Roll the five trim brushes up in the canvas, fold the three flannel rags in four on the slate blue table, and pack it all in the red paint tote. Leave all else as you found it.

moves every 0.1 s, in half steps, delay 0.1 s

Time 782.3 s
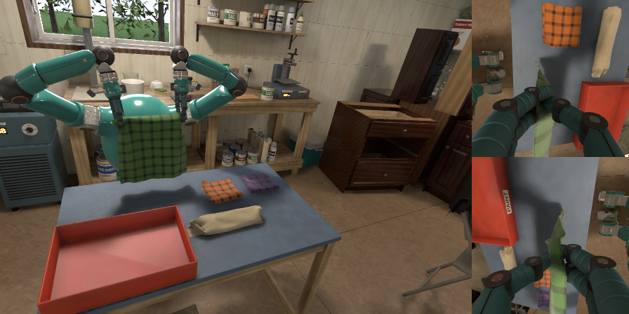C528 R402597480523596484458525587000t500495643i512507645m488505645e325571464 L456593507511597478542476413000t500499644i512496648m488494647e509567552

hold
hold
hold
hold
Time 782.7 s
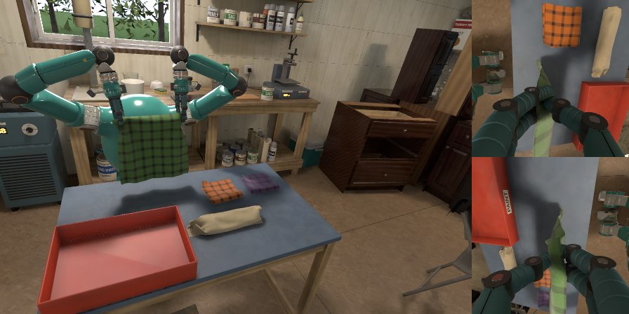C528 R402597480523596484458525587000t500495643i512507645m488505645e325571464 L456593507511597478542476413000t500499644i512496648m488494647e509567552

hold
hold
hold
hold
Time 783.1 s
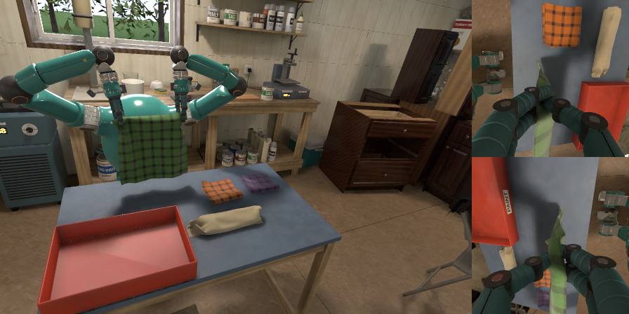C528 R402597480523596484458525587000t500495643i512507645m488505645e325571464 L456593507511597478542476413000t500499644i512496648m488494647e509567552

hold
hold
hold
hold
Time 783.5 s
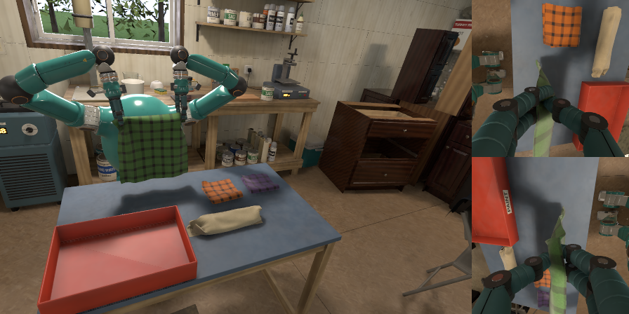C528 R402597480523596484458525587000t500495643i512507645m488505645e325571464 L456593507511597478542476413000t500499644i512496648m488494647e509567552

hold
hold
hold
hold
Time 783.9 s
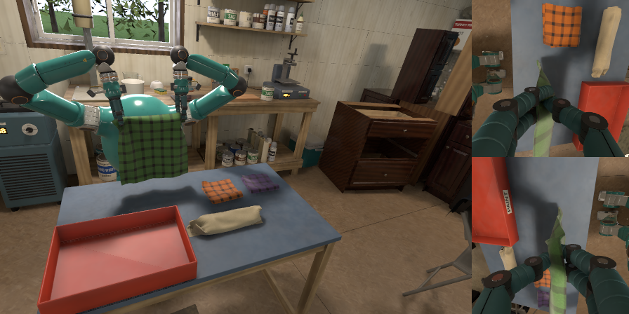C528 R402597480523596484458525587000t500495643i512507645m488505645e325571464 L456593507511597478542476413000t500499644i512496648m488494647e509567552

hold
hold
hold
hold
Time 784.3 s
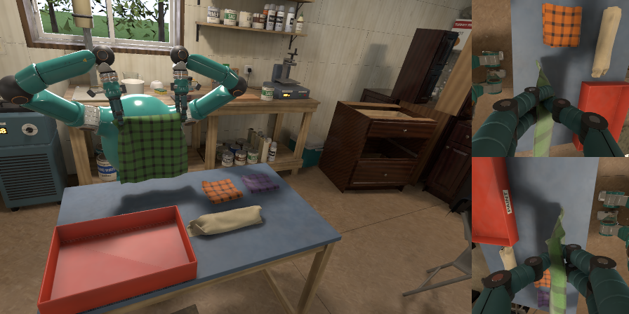C528 R402597480523596484458525587000t500495643i512507645m488505645e325571464 L456593507511597478542476413000t500499644i512496648m488494647e509567552

R500506500502500501500 L500510500
R501510498 L501520498502500501500
R502516494502500501500 L504528495
R502520491502500501500 L503534492502500501500
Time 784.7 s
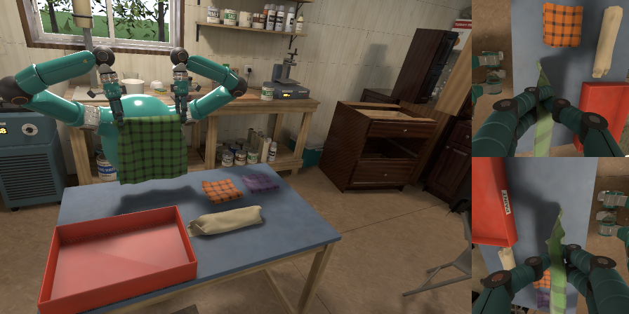C528 R402598480523596485458524588000t500495643i512507645m488505645e325571464 L456595507511597479542476412000t500499644i512496648m488494647e509567551

R501520488504500501500 L505536491502502501500e509510502
R503520487 L506534487503502502500
R506520487502500501500 L507528485504500501500
R508520483503500502500 L507526485
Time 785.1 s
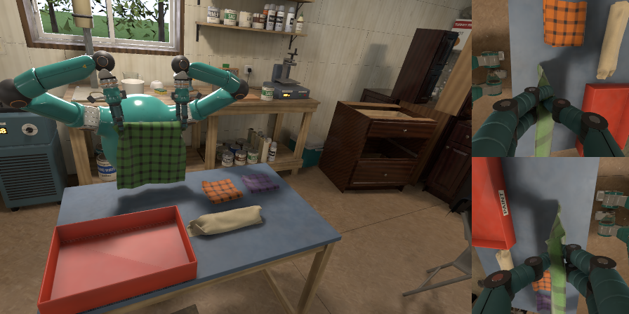C528 R403603478522597487458522588000t500495643i512507645m488505645e325574462 L457603504509598481542479412000t500499644i512496648m488494647e512571551

R511518480 L509524482503500502500
R510520477504500501500e501508496 L512522479503500502500
R513518474 L513520474504500501500
R512518472503500502500 L512518472504500501500
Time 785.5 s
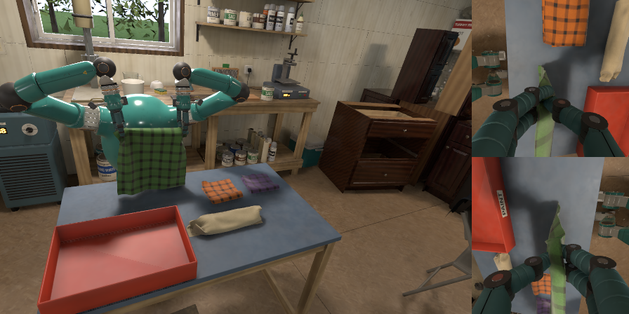C528 R405607474521597489457519588000t500495643i512507645m488505645e326576461 L459608501508598483542481411000t500499644i512496648m488494647e513573549

R515518468503500502500 L515518468503500502500
R516518467504500501500 L516518467503500502500
R515518468504500501500 L515518468
R512518469 L514518470503500500500
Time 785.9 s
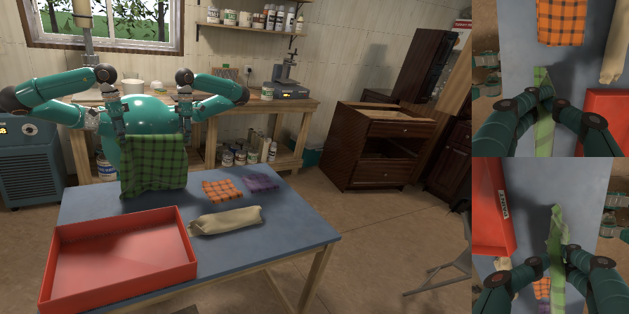C528 R408611467519598493457515589000t500495643i512507645m488505645e328580458 L462612493507599486543485411000t500499644i512496648m488494647e513577545

R514518470502500501500 L514518470504500501500
R514518470503500502500 L515518471503500502500
R515518471 L515518471503500502500e499506492
R514518473504500501500 L512518472
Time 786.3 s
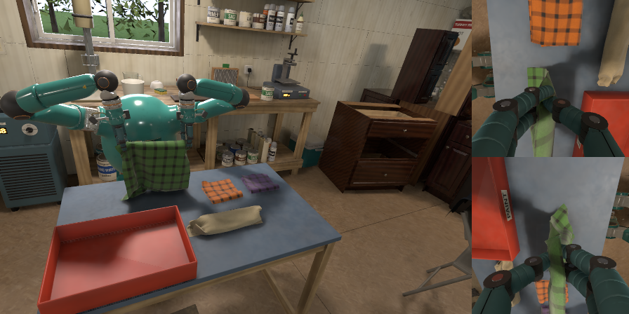C528 R411615460518598495457512589000t500495643i512507645m488505645e331582456 L466616487505599489543488411000t500499644i512496648m488494647e513579542

R512518472e509508495 L512518472503500500500
R512518472503500502500e511504496 L514520473504502501500
R512518472503500502500 L514520473503500502500
R514518470 L514518473503500502500
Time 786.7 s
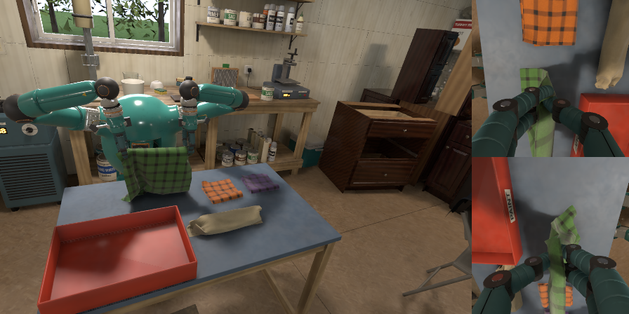C528 R414619455517599497457510590000t500495643i512507645m488505645e333584456 L468619481505600491543490410000t500499644i512496648m488494647e512580540

R514518470503500500500 L512518472
R514518473504500501500 L512518472504500501500
R514518473503500502500 L514518470
R512516472503500502500 L514520470503500502500
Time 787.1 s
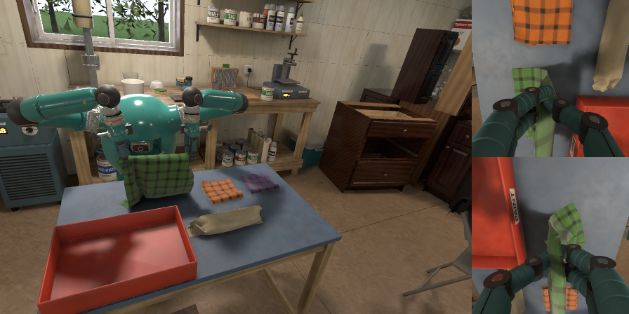C528 R417623449516599500457507590000t500495643i512507645m488505645e337586454 L471623475503600494543493410000t500500644i512496648m488494647e512583536

R512518472 L514518473
R512518472 L514518473
R514518473 L512518472500500500500
R512518472500500500500 L512518472
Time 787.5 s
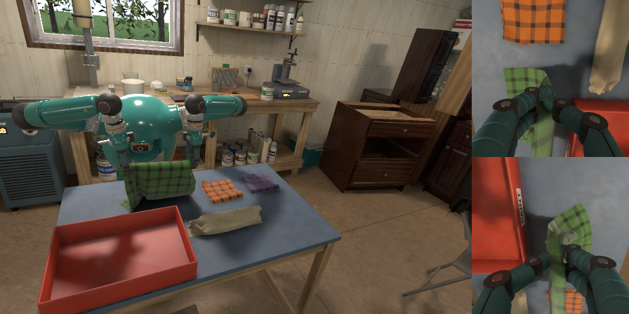C528 R420626443515599502457505590000t500495643i512507645m488505645e340589453 L474627469502600496543495410000t500500644i512496648m488494647e511585533

R514518470502500501500 L514520473503500500500
R514518473e517506498 L513518474
R510514477e513500500 L512514479
R507508485 L507510485
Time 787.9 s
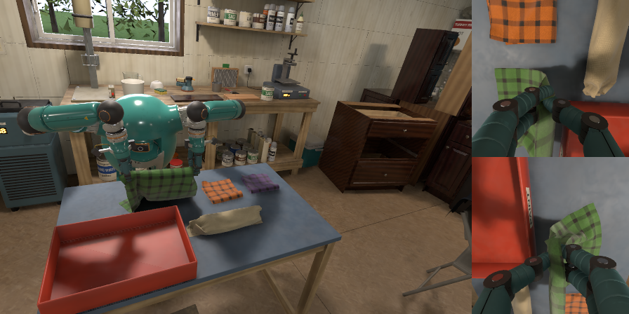C528 R423631436514599502457504590000t500495643i512507645m488505645e345591452 L477631462502600497543496410000t500500644i512496648m488494647e509588528

R503504492 L503506492
hold
R500500500
hold
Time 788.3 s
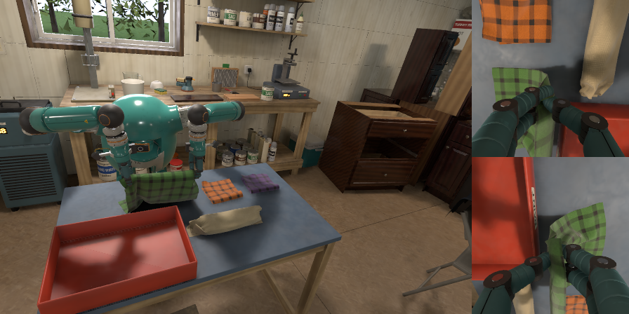C528 R424632434514599502456504590000t500495643i512507645m488505645e346591452 L478632461502600497543496410000t500500644i512496648m488494647e508589528

L500500500
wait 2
R498504503 L498504503
R494510508498500499500 L494508508497500500500
R489516511497500498500 L492514514496500499500
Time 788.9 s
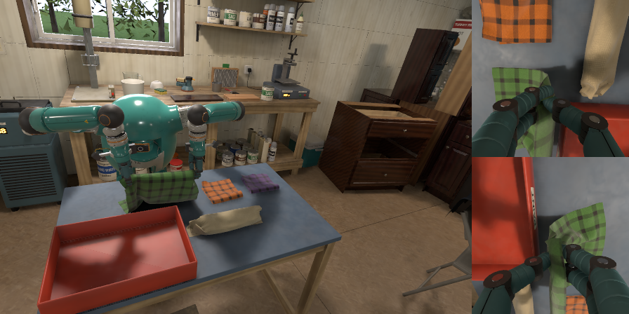C528 R423632435514599502456504590000t500495643i512507645m488505645e345592452 L478633461502600496543496410000t500500644i512496648m488494647e509589528

R486520514495500496500 L489518517494500498500
R486522517494500498500 L488518518494500498500
R487520520494500498500 L488516521494500498500
R485518522494500498500 L488516521495500496500
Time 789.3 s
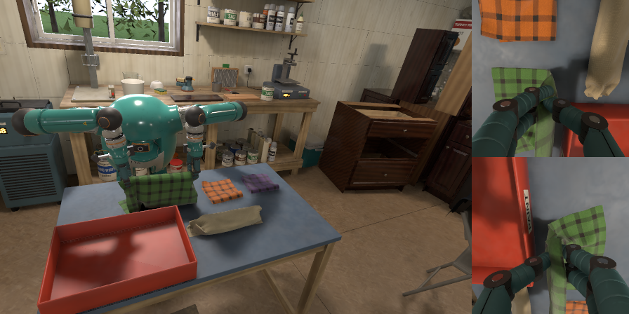C528 R421637438516599498457509590000t500495643i512507645m488505645e340593451 L475637465504600492543491410000t500500644i512496648m488494647e511590531

R485516522495500496500 L487516523495500496500
R485516522495500496500 L486516524494500498500e509494517
R487514523494500498500 L486514524494500498500
R487514526496500499500 L489512524496500499500
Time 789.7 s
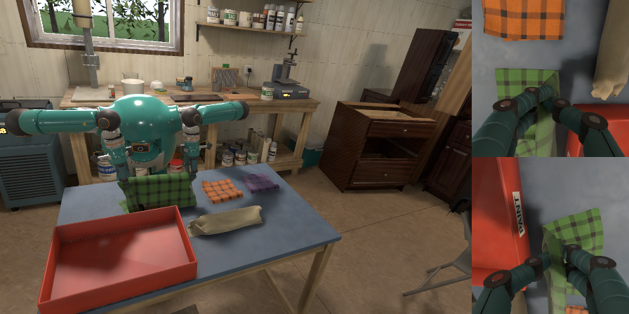C528 R418640443519598494457514589000t500495643i512507645m488505645e334594451 L472640470506599488543486411000t500499644i512496648m488494647e514589534

R486514524497500498500 L489514524496502499500
R486516524495500496500 L487516523494500498500
R486516524494500498500 L486516524495500496500
R487516523496500499500m500488494e483496505 L489516524497500498500
